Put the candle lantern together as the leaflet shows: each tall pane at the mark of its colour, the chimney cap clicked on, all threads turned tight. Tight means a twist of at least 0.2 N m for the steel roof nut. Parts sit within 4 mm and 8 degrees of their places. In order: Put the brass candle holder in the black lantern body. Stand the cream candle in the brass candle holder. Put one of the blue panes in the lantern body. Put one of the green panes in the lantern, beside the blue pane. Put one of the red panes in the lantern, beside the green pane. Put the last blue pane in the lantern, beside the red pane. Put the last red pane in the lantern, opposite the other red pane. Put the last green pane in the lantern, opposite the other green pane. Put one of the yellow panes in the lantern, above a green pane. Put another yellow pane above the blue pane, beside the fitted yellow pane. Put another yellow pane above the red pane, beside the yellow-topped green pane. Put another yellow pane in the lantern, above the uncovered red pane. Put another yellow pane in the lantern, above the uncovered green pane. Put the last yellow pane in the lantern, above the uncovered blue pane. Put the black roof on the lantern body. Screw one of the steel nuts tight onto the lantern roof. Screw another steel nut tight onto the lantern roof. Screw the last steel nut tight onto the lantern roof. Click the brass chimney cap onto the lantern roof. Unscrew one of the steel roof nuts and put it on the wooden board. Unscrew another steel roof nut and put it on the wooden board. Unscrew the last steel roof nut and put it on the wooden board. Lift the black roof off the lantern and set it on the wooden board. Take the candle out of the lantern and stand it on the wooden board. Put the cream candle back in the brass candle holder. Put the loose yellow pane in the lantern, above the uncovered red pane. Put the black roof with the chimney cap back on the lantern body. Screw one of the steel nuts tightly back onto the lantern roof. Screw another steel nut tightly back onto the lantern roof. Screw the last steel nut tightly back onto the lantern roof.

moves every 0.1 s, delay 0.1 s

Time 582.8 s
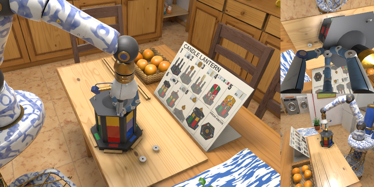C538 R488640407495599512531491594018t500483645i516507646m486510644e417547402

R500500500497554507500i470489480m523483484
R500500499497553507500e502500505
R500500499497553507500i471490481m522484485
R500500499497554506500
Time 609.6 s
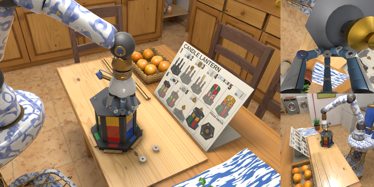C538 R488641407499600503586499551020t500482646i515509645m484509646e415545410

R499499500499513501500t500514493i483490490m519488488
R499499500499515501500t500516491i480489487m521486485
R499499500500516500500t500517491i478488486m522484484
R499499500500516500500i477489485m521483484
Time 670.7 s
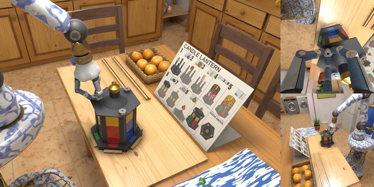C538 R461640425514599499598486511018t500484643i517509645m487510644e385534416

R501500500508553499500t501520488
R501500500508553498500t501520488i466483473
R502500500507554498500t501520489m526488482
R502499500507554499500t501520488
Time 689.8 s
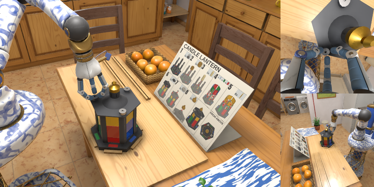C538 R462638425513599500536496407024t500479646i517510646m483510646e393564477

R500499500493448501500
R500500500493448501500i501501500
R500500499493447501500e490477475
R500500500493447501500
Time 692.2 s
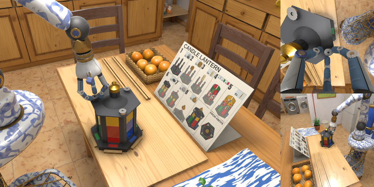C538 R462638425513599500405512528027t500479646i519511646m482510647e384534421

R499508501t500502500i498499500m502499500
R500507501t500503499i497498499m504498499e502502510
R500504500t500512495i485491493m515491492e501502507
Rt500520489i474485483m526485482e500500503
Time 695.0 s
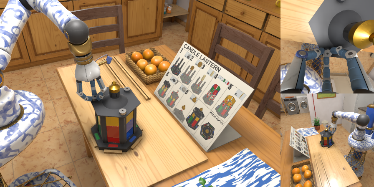C538 R461641426513599500505499400018t500483645i515509646m485506645e395571482

R503500498507553499500t500521488m529492482
R502500497507554498500e511523508
R502499497507554498500t500515492i479488486m523494488
R502499497507554499500t500505498i493495497m508498497e511520505
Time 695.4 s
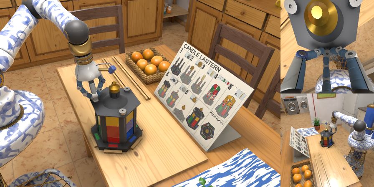C538 R461641426513599500430509429018t500483645i515510645m485505645e400582487

R502500497506550499500t500499500i500499500m500499500
R501501497503531499500t500498500i502500500m500499499
R501500497501510500500t500497500i502500500m500499499
R501498498
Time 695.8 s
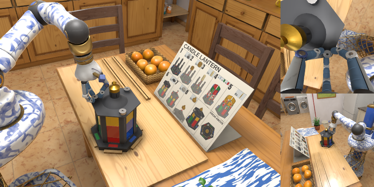C538 R461641426513599500403513480023t500482645i516510646m481507646e403589489

R500495499500496500500
R500494499499477501500m504498498e500488495
R500495499498457501500e498479491
R501497499496448501500t500501500m504499498e494475490
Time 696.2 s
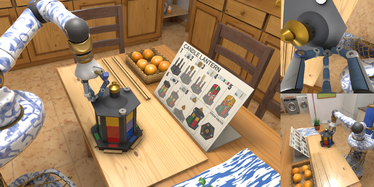C538 R462639426512599502410512457023t500481644i517510646m481506645e403586487

R500499500494447500500t500498502i502500501m500505501
R500500500492447500500t500499501i498498499m503502500e488481495
R499499500490447499500t500502499i493495497m507499498
R499500500491447499500t500499501i502501501m499502502
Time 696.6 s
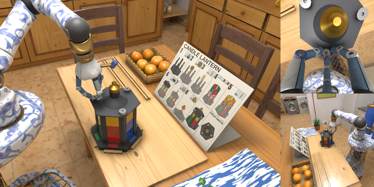C538 R462639425512599502470505405023t500479646i517510646m483509645e400576483

R499500500492447500500e488479489
R501500500493447501500i505503502m496503502
R501499501493447501500e490477485
R500499500493447501500
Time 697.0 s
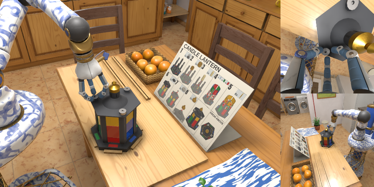C538 R462639425512599500549494413027t500478647i518510647m482511647e394566479

R499500500493447501500
R500500500493447501500e489477478
R500499500493447501500
R500499501493447501500e491478475
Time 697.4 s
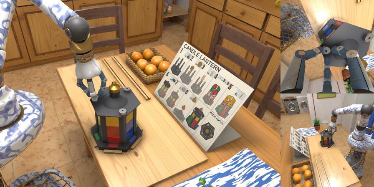C538 R462639425512599500597488477027t500478647i518511647m482511647e389555470

R500500500494447501500
R500500500494447501500e493479470
R500500500493447500500
R500500501493448500500
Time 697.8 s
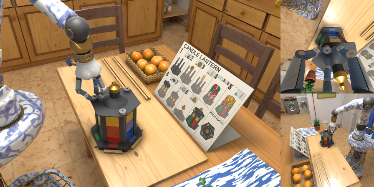C538 R462639425512599500582490556027t500478647i518511647m482511647e386545457

R500500501493448501500e495485466
R500499500493447501500
R500499501493447501500e498488465
R500500500493447501500
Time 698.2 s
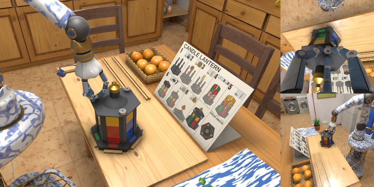C538 R462638426512599500515498599027t500478647i518511647m482511647e384538441

R500500500494448501500e500493469
R500500500494448501500
R500500501493447500500
R500500501493447500500
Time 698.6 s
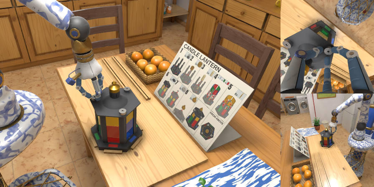C538 R462638425512599500439508579027t500478647i518511647m482511647e384535427

R500500500494451501500
R500500500496470501500
R500500500499490500500
hold
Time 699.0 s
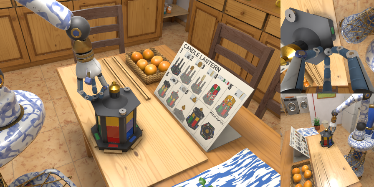C538 R462638426512599500406512532027t500478647i518511647m482511647e384534422

hold
hold
R499504500e501501507
R499508499t500503500i498499500m502498500e503501511
R499507500t500504498i495497498m504497498e503501508
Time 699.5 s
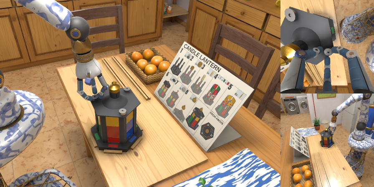C538 R461639425512599500406512532027t500478647i518511647m482511647e385535423

R500504500t500513495i484491492m516491492
Rt500520489i474485483m526485483
R500500500500504500500t500519489i474485482m526485482
R500500499503524500500m525485483
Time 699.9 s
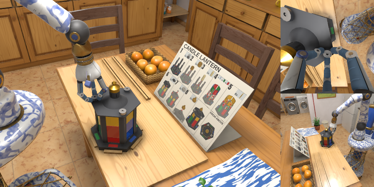C538 R461641426512599500406512532020t500483645i516509646m484509645e385535426

R501500499506545499500t500518490i476486484m524485484e499502512
R501499499507554499500
R500499499507556499500t500519489i475484482m525484482e499505525
R501500499506556499500m525483481
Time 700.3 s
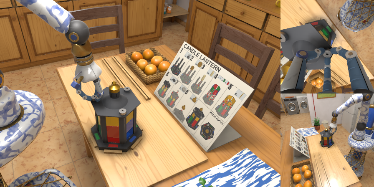C538 R461641425512599500438507578019t500484645i515509645m485510645e385536430

R501499499506556499500
R501499499507557499500e502512536
R501499499507557499500
R501499499507556499500i473484481m526482480e504517537
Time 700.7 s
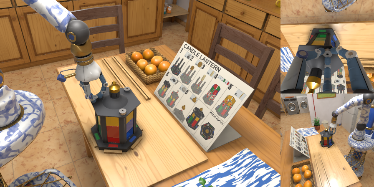C538 R461642426512599500519498598019t500484644i515509645m485510646e385540445

R501499498507556498500
R501499499507556498500e506522535
R501499499507556499500
R501499498507557499500
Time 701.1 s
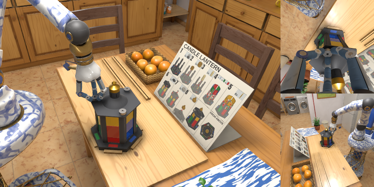C538 R461642426512599500586490549018t500484644i516509645m486510645e387548461

R501499498507556498500t500520490i472484480m525481480e509525528
R501499498507556498500
R501499499507557498500e510527523
R501499498507556498500
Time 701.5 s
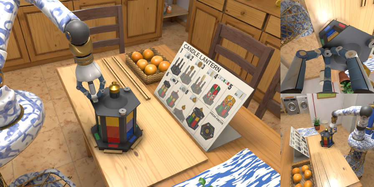C538 R461642426512599500593489465018t500483645i515509645m486509645e391559473

R501499498507556498500t500520489i475484482m523483482e511526518
R501500499507556499500i477484483m522484483
R500501499507556499500t500516492i487489491m517489489e511527515
R500502499507556499500t500506497i497496498m506496497
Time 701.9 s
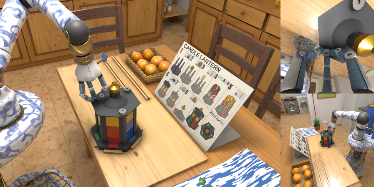C538 R461641425512599500534496406016t500481646i510509643m486507645e395570481

R501501500507553499500t500501499i503501501m500501500
R501501500505533500500t500500499i504502502m499501500e508515506
R501501500t500499500i504502502m499501500
R501499500t500499500i504502502m499500500
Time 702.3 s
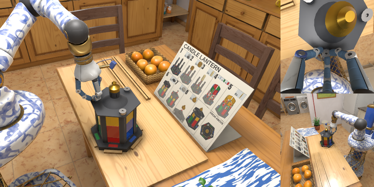C538 R461641425513599500465504406020t500479646i511509643m484509646e399579486

R501496500500496500500
R501494500499477500500m500499499
R501494500498457501500t500501500
R500497499496448501500m501499499e494473485
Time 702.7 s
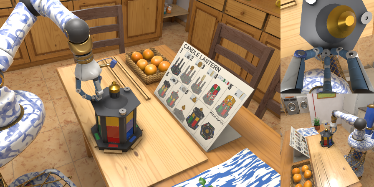C538 R461639426513599501478504402024t500478646i514511645m483510646e399576484

R500499499494446500500t500499500i504499501m498501501
R500500500492446499500t500500501i504500502e488480488
R500499500491447499500
R500499501491447499500m499501501
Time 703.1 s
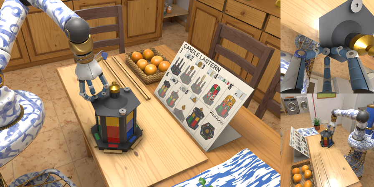C538 R462639425512599503556496417026t500478646i517510646m482510646e395565478

R500500500492446500500i501500500e487477482
R499500500493446500500
R500500501494446501500e492477476
R500500500495446505500
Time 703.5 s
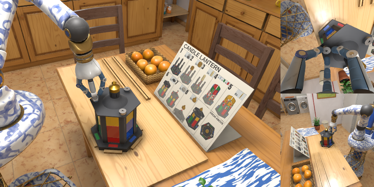C538 R461639425513599501598488486027t500479647i519511647m481511647e389555469

R502500500496450509500
R501499500498470507500
R500499500500490502500
hold
